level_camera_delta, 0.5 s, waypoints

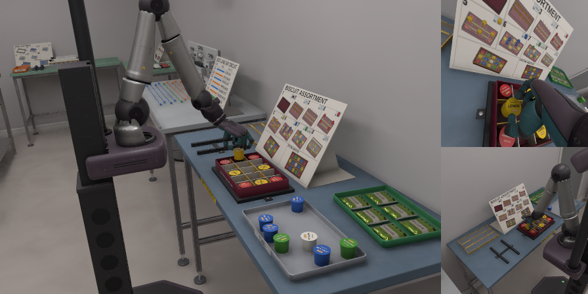R 28 536 1437, 3 100 5, 98 -1 -20, 22, tips 17 21 107, 17 71 108, 6 44 64, -10 42 57, -22 42 52. Base. Camera 1460, -3 34 94, 100 7 0

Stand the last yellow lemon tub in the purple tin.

R500538501501500499485t500503498i501495498m500500500r500500500l500500500
